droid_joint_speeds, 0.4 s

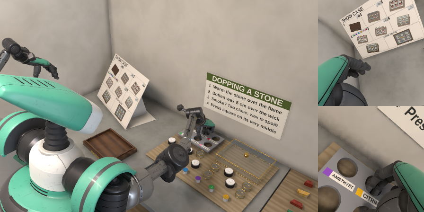R joints 81 8 -56 34 35 -60 34, 761 -146 32, 1 0 -100, 99 -15 1, 20, tips 15 27 124, 23 63 125, 6 62 125, -10 40 65, -21 39 59. L joints -50 75 107 115 96 -100 11, 331 463 325, 0 0 -100, -100 0 0, 96, tips 15 12 123, 21 -106 124, 4 -106 125, -13 -107 122, -28 -104 102. Torso joints 229. Base. Camera -309 -637 932, 69 49 -53, 59 -81 1

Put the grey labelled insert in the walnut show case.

[0.04, 0.05, 0.03, 0.12, 0.01, -0.12, 0.01, 0.95, 0.003, 0.012, -0.005, -0.001, -0.007, -0.003, 0.000, -0.007, -0.002, 0.000, 0.000, -0.006, 0.001, 0.000, -0.006, 0.00, 0.00, 0.00, 0.00, 0.00, 0.00, 0.00, 0.00, 0.000, 0.000, 0.000, 0.000, 0.000, 0.000, 0.000, 0.000, 0.000, 0.000, 0.000, 0.000, 0.000, 0.000, 0.000, 0.000, 0.000, 0.000, 0.000]
